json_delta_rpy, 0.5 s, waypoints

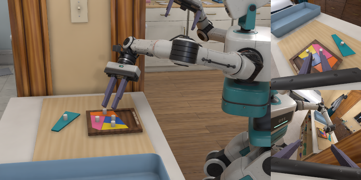R 366 -91 1134, 6 85 -52, 88 20 43, 128. L 522 443 900, 13 69 -72, 98 -19 0, 30. Base. Camera 79 1603 1427, 27 -90 -35, -96 -29 1

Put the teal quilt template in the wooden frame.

{"right": {"position": {"x": 0.2, "y": 0.4, "z": -0.1}}, "left": {"position": {"x": 80.6, "y": 20.5, "z": 10.8}, "rotation": {"roll": -0.6, "pitch": 0.3, "yaw": -34.1}}}
